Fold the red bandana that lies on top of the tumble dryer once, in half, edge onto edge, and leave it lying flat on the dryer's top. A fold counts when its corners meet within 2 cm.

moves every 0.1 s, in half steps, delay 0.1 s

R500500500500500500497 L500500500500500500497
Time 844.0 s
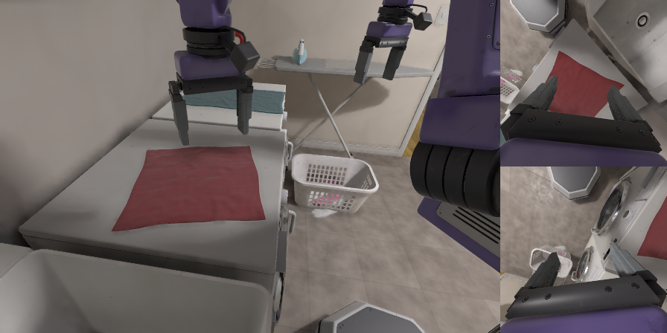C535 R581541418500600500409500458094e665481408 L485547347500600500409500458094e567473346

R493506493499506504500 L494506501500504500500
R479516483497518510493 L484514500502510498494
R461528467492532517500 L472526500504518497500
R445538455489542524494 L460538500506526497495
R436546446486550528500 L454544500508530497500
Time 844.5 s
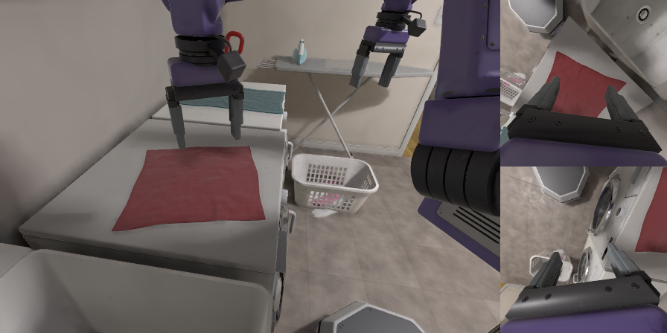C535 R577545413492600498405492471080e664482409 L482551347501600502406502466080e563472345

R434550443482552531495e494514513 L450546501508532497494
R433550441478554531500e489512512 L450546501508532497500
R434550443476554532494e485512508 L452546501508534499495
R434548443472552530500e479514507 L449546499510532499500
R433550441470550528495 L449546499510532499494
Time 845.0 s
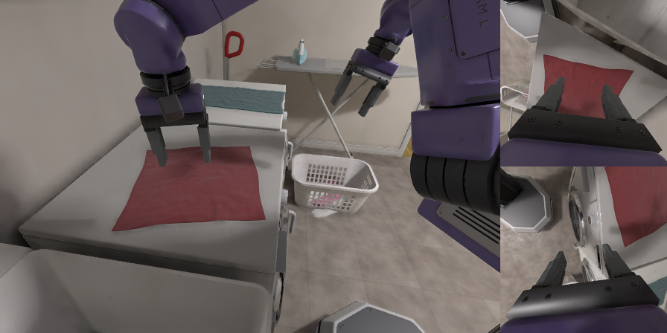C535 R561556400466594491407468516069e661485412 L470562347505600507400506492069e546474341

R431550441468548529500 L450546501510532499500
R431552441463548527494 L450546501508532501494
R431552439461546528500 L450548501508532501500e433532485
R429552439459544526500 L448548501510532501500e433538485
R445542451469534520500 L460538500508524501500
